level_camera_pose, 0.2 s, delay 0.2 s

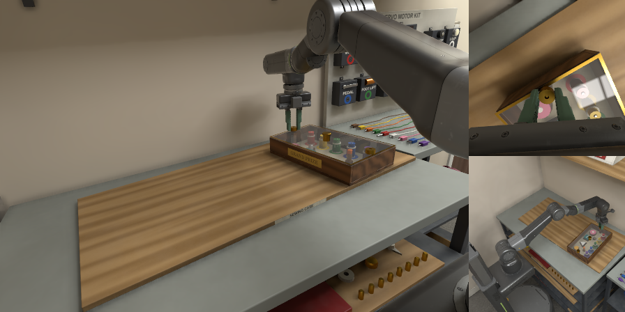R 189 289 944, 0 100 0, 100 0 8, 24. Base. Camera 381, -3 38 93, 100 9 0
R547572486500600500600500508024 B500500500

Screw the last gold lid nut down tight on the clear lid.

R547572486500600500572500431018
